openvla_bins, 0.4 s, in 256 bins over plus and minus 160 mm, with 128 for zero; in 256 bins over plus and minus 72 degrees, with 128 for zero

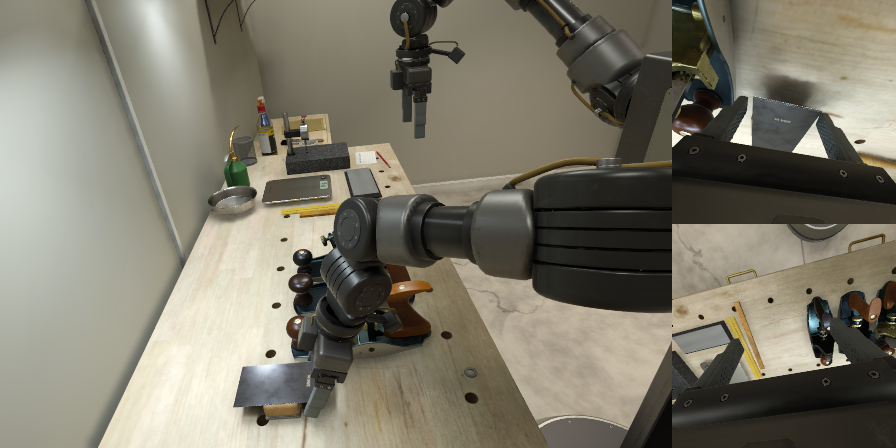R 166 -217 840, 9 86 51, 5 50 -86, 110. L -34 243 603, -29 83 48, 1 51 -86, 88. Camera 543, -9 -86 -51

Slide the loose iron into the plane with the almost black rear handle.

128 128 128 128 128 128 255 128 128 128 128 128 128 111
